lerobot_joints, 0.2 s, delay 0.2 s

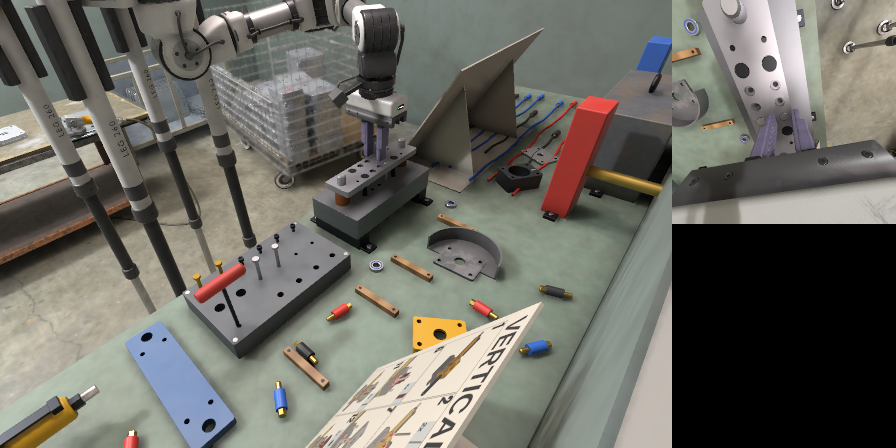R joints -62 98 87 114 82 90 52, 685 38 979, -1 0 -100, -97 25 1, 22. Torso joints 669. Base. Camera 966 -596 1343, -41 67 -62, 87 48 -5
{"j1.pos": -62.4, "j2.pos": 97.6, "j3.pos": 86.7, "j4.pos": 114.1, "j5.pos": 81.5, "j6.pos": 90.2, "j7.pos": 52.4, "grip.pos": 20, "t1.pos": 668.5, "forward.pos": 0.0, "left.pos": 0.0, "turn_left.pos": 0.0}

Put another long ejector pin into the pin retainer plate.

{"j1.pos": -62.0, "j2.pos": 98.5, "j3.pos": 85.5, "j4.pos": 114.0, "j5.pos": 80.2, "j6.pos": 91.0, "j7.pos": 51.9, "grip.pos": 21, "t1.pos": 668.6, "forward.pos": 0.3, "left.pos": 0.0, "turn_left.pos": 0.0}
